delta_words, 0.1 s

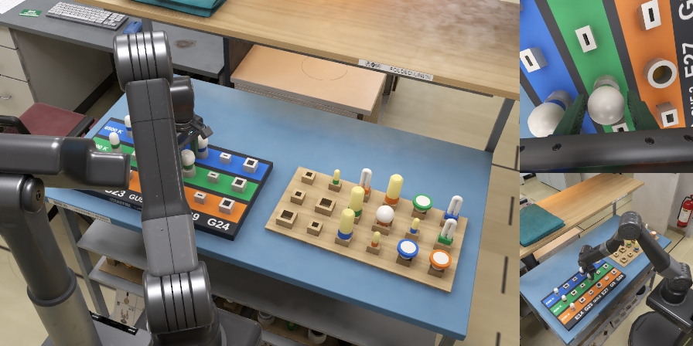R -190 1061 1106, 0 100 0, -58 0 -81, 53. Base. Camera 1997, 1 71 70, 100 -1 0

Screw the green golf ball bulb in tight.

R right 0 ccw 27 B500500500
